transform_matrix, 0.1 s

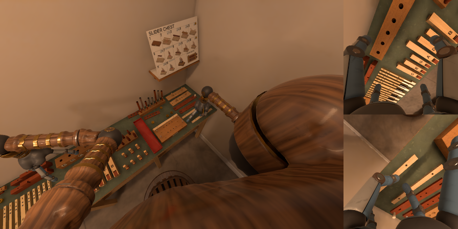R 536 -519 829, 0 1 -100, 98 22 0, 18, tips 0 -18 179, 146 0 157, 0 19 179, -146 0 157. L 536 541 980, 0 0 -100, 0 -100 0, 195, tips 0 110 179, 110 0 179, 0 -110 179, -110 0 179. Base. Head -25 56. Camera 100 -32 1715, 50 -24 -83, -42 -91 0
right matrix: -0.218 0.976 -0.001 0.536 0.976 0.218 0.010 -0.519 0.010 0.001 -1.000 0.829; gripper: 0.018; thumb: 0.000 -0.018 0.179; index: 0.146 0.000 0.157; middle: 0.000 0.019 0.179; ring: -0.146 0.000 0.157
left matrix: 1.000 0.000 -0.002 0.536 0.000 -1.000 0.000 0.541 -0.002 0.000 -1.000 0.980; gripper: 0.195; thumb: 0.000 0.110 0.179; index: 0.110 0.000 0.179; middle: 0.000 -0.110 0.179; ring: -0.110 0.000 0.179
base: 0.000 0.000 0.000
head: -0.438 0.980

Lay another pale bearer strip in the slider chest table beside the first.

right matrix: -0.201 0.980 0.002 0.536 0.980 0.201 0.000 -0.567 0.000 0.002 -1.000 0.811
left matrix: 1.000 0.000 -0.002 0.536 0.000 -1.000 0.001 0.541 -0.002 -0.001 -1.000 0.980
head: -0.435 0.980
